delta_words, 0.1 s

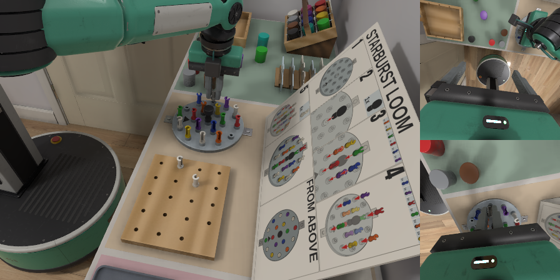R 27 458 578, 0 100 1, 98 0 -18, 11. L -45 183 739, 0 100 0, -22 0 -98, 110. Camera 1302, 3 73 68, 100 -4 0

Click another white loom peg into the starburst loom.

R down 7 close 11 L right 0 tipaway 0
